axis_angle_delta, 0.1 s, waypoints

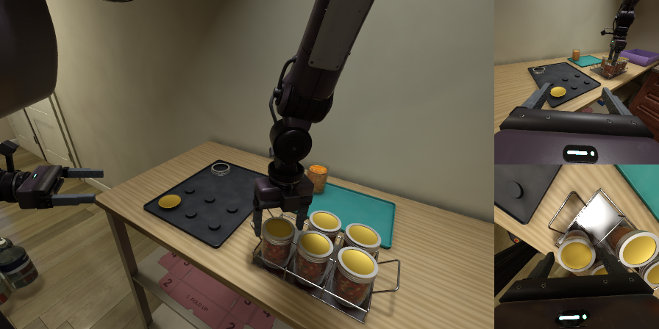R 82 -473 105, -1 0 -100, 1 -100 0, 88. L 249 -63 155, 12 -98 -17, -99 -12 0, 100. Base. Camera -285 -307 476, 85 -20 -48, -22 -98 3

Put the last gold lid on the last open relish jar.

right position: 0.4 0.4 4.3; rotation: -0.99 0.10 -0.08 0.2
left position: -0.1 0.0 0.0; rotation: 0.33 -0.19 -0.92 0.4
base: 0.0 0.0 0.0
